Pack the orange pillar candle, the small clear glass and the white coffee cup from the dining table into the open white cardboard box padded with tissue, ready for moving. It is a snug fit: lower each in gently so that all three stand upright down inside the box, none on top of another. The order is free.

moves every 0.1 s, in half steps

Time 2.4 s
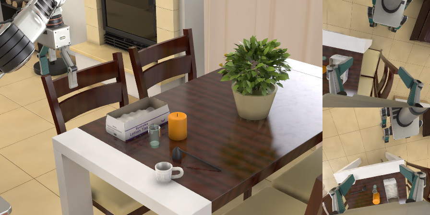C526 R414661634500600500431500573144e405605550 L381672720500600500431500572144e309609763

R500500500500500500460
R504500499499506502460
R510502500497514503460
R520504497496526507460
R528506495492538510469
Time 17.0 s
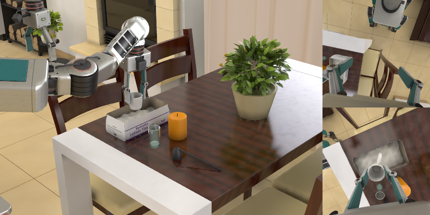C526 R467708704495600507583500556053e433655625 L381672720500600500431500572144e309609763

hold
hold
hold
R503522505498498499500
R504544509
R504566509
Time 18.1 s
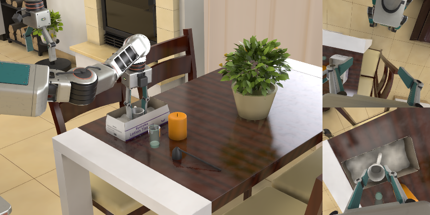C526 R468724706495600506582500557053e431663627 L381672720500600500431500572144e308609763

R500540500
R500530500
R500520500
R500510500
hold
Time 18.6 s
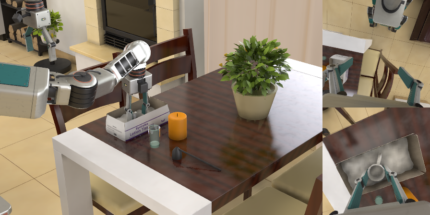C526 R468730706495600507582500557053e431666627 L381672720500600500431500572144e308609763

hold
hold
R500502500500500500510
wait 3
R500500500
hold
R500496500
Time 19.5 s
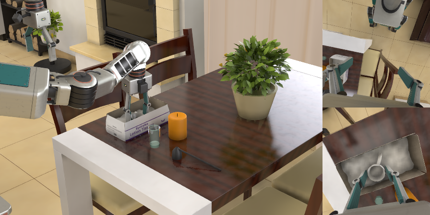C526 R468730706496600507582500557063e431666627 L381672720500600500431500572144e308609763

R500474500
R500446500
R500416500
R503400495500502500500e511452495
R514410472500514500500
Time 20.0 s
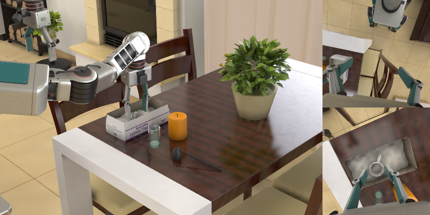C526 R468720706496600507583500556063e432661626 L381672720500600500431500572144e308609763

R526432446500530502500
R537460425500542502500
R543480415500548502500
R545494415500550502500
R545500413500550500500
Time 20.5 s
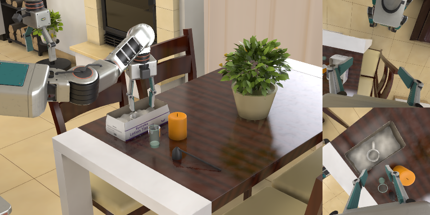C526 R474711693497600508594500534063e434658615 L381672720500600500431500572144e308609763

R545502413502550500500
R544502411502548500500
R540502420502540500500
R537500431500532500500e497508453
R527502448
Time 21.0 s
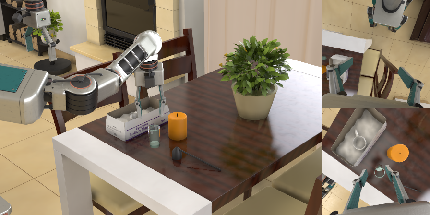C526 R482712677500600510600500505063e435660602 L381672720500600500431500572144e308609763

R520500462
R511502477
R505500488500502500500
hold
hold
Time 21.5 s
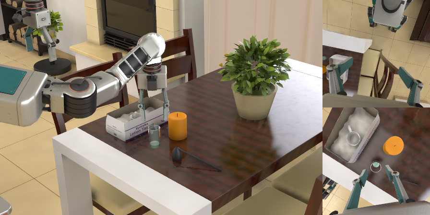C526 R485712672500600510600500500063e435660599 L381672720500600500431500572144e309609763

R500500500
hold
R500504500
R499522502
R497544505
R497558505
R499564504
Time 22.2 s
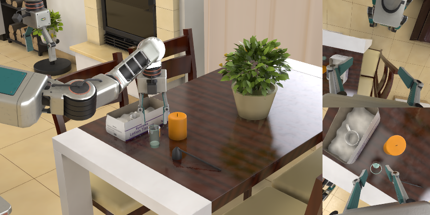C526 R485717672500600510600500500063e434663599 L381672720500600500431500572144e308609763

R500556502
R500548500
R500532500
hold
hold
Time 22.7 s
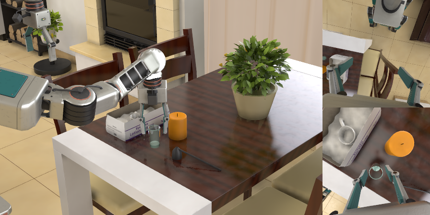C526 R485725672500600510600500500063e433667599 L381672720500600500431500572144e308609763

hold
hold
R500500500500500500472
hold
hold
hold
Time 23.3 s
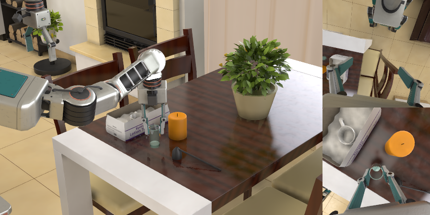C526 R484725672500600510600500500041e433667599 L381672720500600500431500572144e308609763

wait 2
R500496500
R500480500
R498460500500502500500
R497436503500506500500
R492418508500512502500
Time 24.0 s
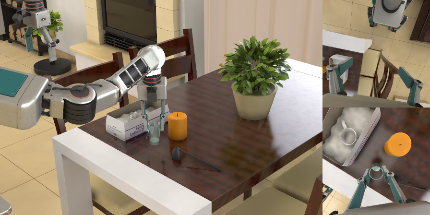C526 R484721673501600510600499499041e434664599 L381672720500600500431500572144e308609763

R478406520500522502500
R463400534500530502500
R441412553500536500500
R424428568498542500500
R410456579498544500500
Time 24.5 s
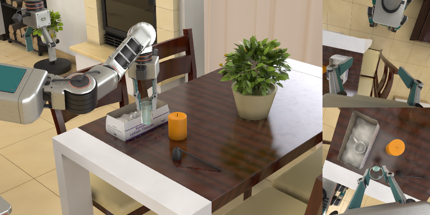C526 R477703680502599510598500479041e435657602 L381672720500600500431500572144e309609763

R407476582500542502500e502488543
R410490579500538502500e500492543
R418496571500532500500
R430502560500526500500
R444506549500520500500e497496532
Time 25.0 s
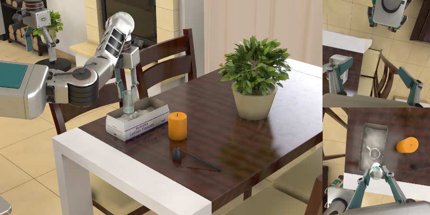C526 R460701695505600508590500456041e435656610 L381672720500600500431500572144e309609763

R459510535e499496521
R475510523
R484510512
hold
hold
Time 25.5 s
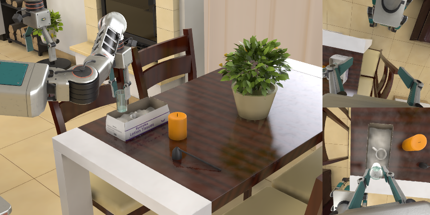C526 R455702699505600508587500451041e435656613 L381672720500600500431500572144e308609763

hold
hold
R500522498
R500546498502500500500
R500566498
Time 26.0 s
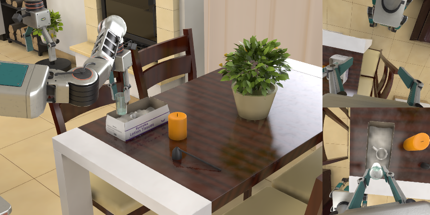C526 R454706699505600509587500451041e435658613 L381672720500600500431500572144e308609763

R502574500
R500572500
R500568500
R500558500
R500552500
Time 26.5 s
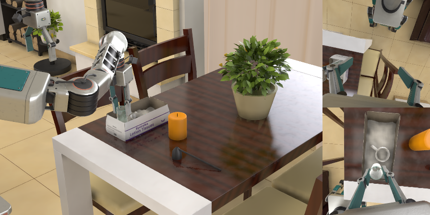C526 R454719699505599509587500451041e434665612 L381672720500600500431500572144e308609763

R500540500
R500532500
hold
hold
R500504500
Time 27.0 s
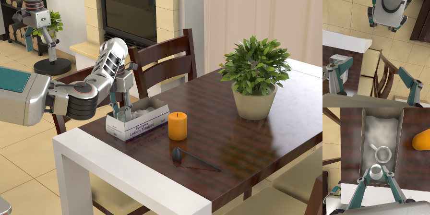C526 R454725699505599509587500451041e433668611 L381672720500600500431500572144e309609763

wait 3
R500502500500500500511
hold
hold
R500500500
R500494500
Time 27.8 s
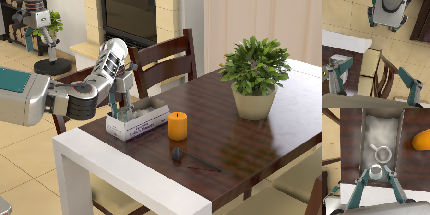C526 R454725699505599509587500451052e433668611 L381672720500600500431500572144e309609763

R500472500
R502444500
R508414498
R519400495502500500500
R555412489504500499500e507456496
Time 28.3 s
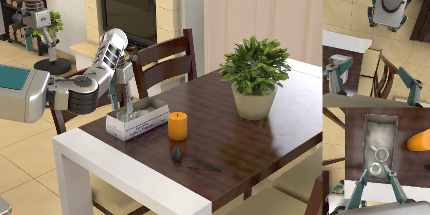C526 R455714699505599510587500451052e434662611 L381672720500600500431500572144e309609763

R592440480507500496500
R621468473509500496500
R639486469511500493500
R644494467513500493500
R644498467513500493500
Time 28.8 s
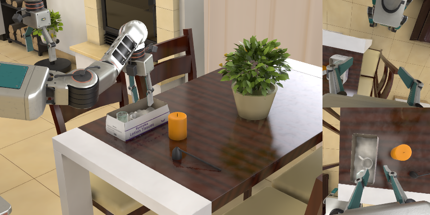C526 R477706694508599515587501451052e435658610 L381672720500600500431500572144e308609763

R636500467512500491500
R622504470510500491500
R604508477
R582514482505500495500
R557518488
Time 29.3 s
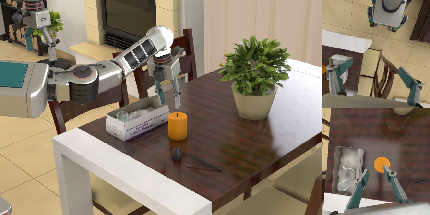C526 R499707689511597521587501451052e435656615 L381672720500600500431500572144e308609763

R535522493
hold
hold
R502504500
hold
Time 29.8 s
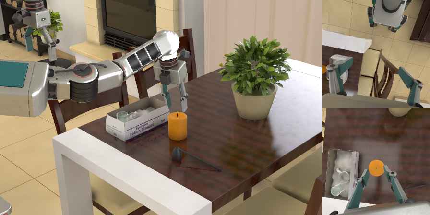C526 R504710688512597522587500451052e434656617 L381672720500600500431500572144e309609763

hold
hold
R500502502502500500540
R501506504
R501510506
R501516506
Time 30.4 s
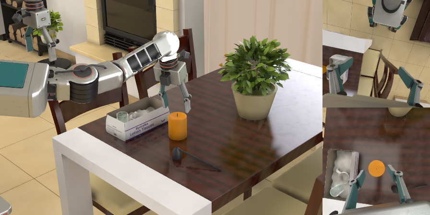C526 R505711688512597523587500451091e434657617 L381672720500600500431500572144e309609763

R501520506
R503524505
R503528505
R503532503
R500538502
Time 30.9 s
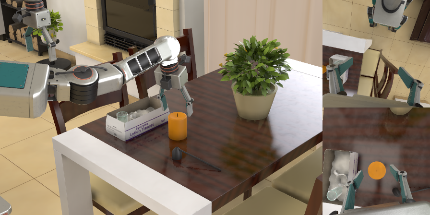C526 R505715689512597523587500451092e434659619 L381672720500600500431500572144e309609763

R500540500
R502542500
R500538500
R500530500
hold
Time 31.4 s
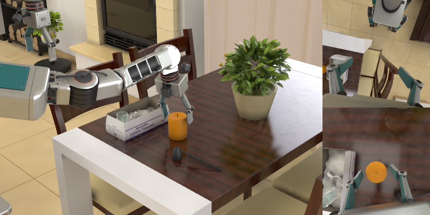C526 R505723689512597523587500451092e433662619 L381672720500600500431500572144e309609763

hold
hold
hold
R500500502500500500468
hold
hold
